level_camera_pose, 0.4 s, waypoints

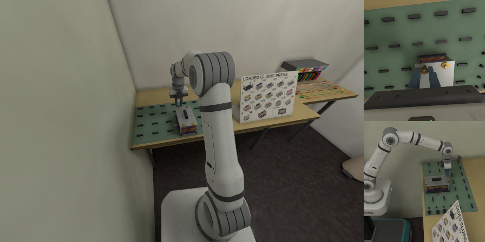R -21 494 634, 0 100 0, 98 0 19, 19. Camera 1456, 0 72 70, 100 0 0
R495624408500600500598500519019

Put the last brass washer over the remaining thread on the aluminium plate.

R495626408500600500598500519013
